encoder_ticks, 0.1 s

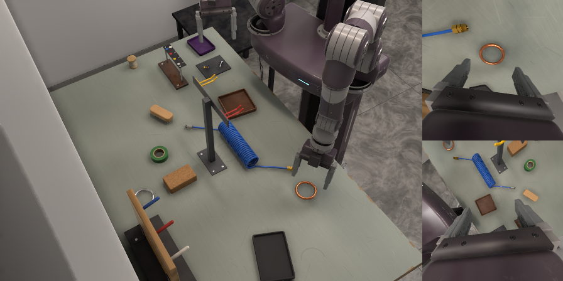R joints 23 -12 -6 147 31 49 81, 285 -190 335, 25 32 -91, 82 -57 3, 94. L joints 18 21 42 124 0 -25 1, 329 274 68, 29 9 -95, -32 95 -1, 94. Torso joints 741. Base. Camera 1036 687 1289, -38 -48 -79, -74 67 -5
2315,1909,1979,3719,2403,2608,2969,94,2249,2284,2527,3463,2045,1761,2063,94,741,0,0,2048

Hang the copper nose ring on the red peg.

2315,1909,1979,3719,2402,2608,2969,94,2254,2323,2546,3429,2045,1731,2051,94,741,0,0,2048
